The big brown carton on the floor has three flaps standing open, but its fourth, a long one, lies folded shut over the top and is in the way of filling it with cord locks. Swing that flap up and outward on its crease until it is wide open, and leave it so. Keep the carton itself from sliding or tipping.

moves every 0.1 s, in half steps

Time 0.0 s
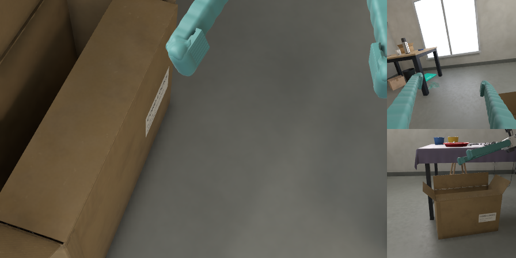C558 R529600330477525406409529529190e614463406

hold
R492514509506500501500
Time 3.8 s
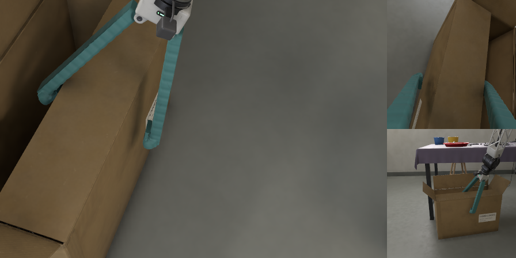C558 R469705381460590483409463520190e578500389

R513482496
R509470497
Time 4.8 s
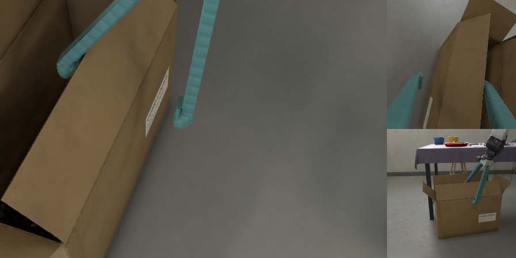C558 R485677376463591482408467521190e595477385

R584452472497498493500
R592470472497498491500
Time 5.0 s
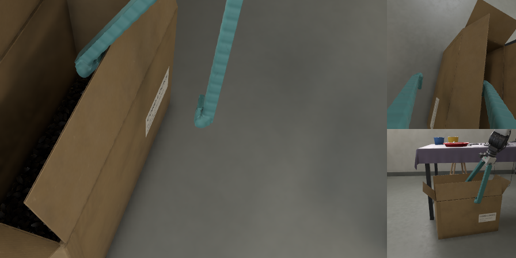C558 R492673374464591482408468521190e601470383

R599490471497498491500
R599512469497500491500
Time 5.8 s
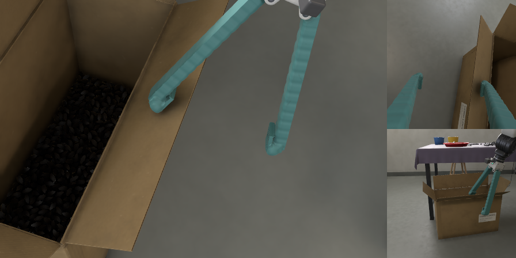C558 R525681364473594479405478521190e607464380

R539536489499498494500
R532536489499500496500
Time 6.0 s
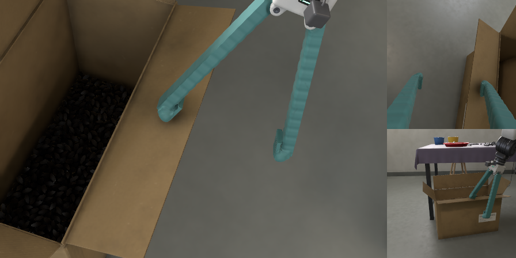C558 R528685363475594478404479521190e605466380

R525532494
R515522497
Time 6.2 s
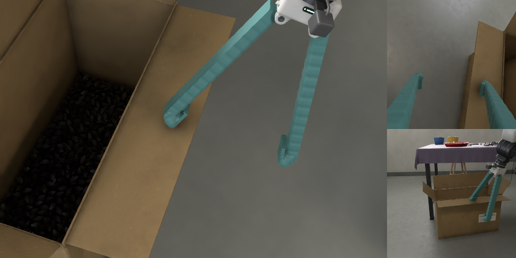C558 R531688363475594478404480521190e603468380

hold
hold
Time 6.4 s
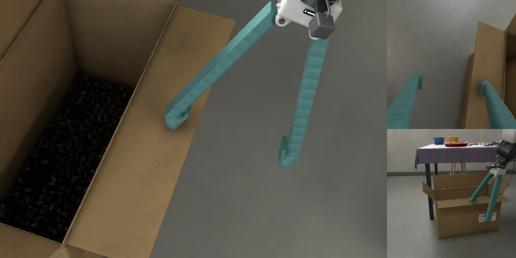C558 R531688362475594478404480521190e603468380

hold
R500464498
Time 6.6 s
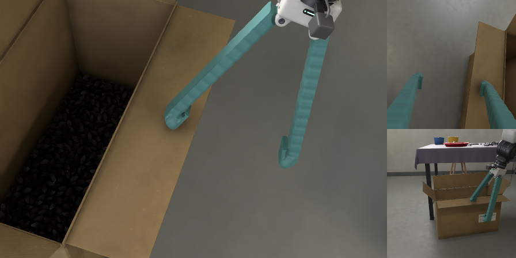C558 R531688362476595478404480521190e603468380

R502424498
R508396499
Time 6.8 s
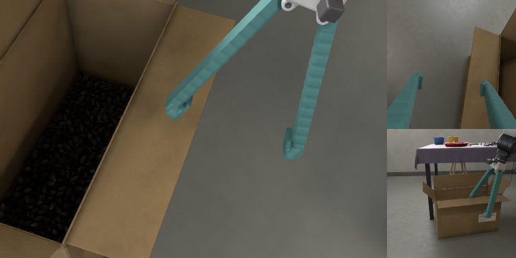C558 R531678362475594478404480521190e608463379

R515394497
R519388493
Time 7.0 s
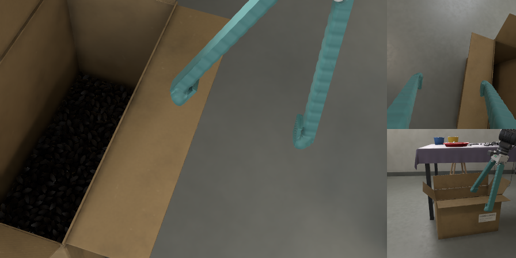C558 R533666362475594478404480521190e617455378

R523392494
R525410494
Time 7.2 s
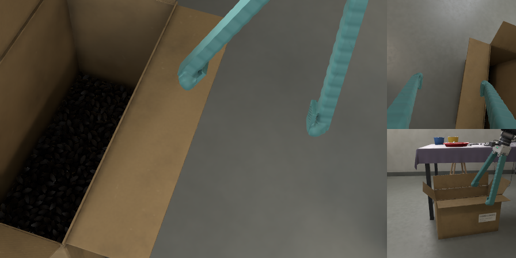C558 R535655361475594479405479521190e627448376

R523432494
R515464495
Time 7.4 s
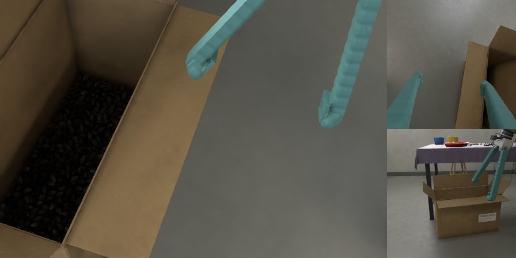C558 R538649360475594479404480521190e635443375

hold
R500500500
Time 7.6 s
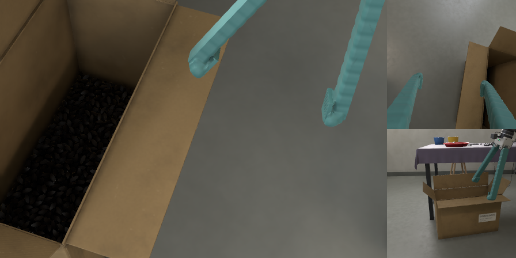C558 R538648360475594478404480521190e636442375

hold
hold
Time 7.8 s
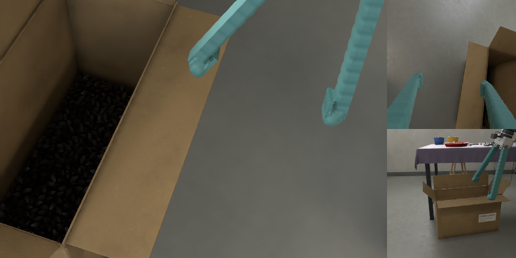C558 R538648360476594478404480521190e636442375

hold
hold
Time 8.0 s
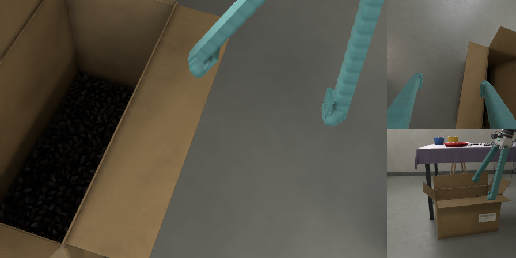C558 R538648360476594478404480521190e636442375

hold
hold
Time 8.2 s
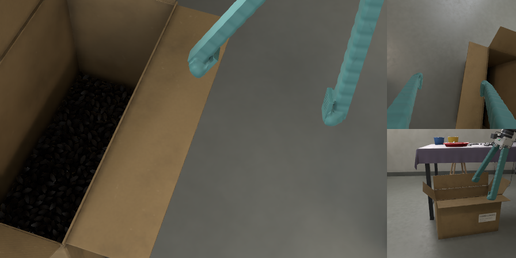C558 R538648360476594478404480521190e636442375

hold
hold
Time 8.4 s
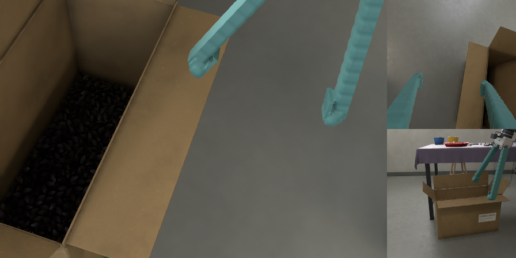C558 R538648360476594478404480521190e636442375

done
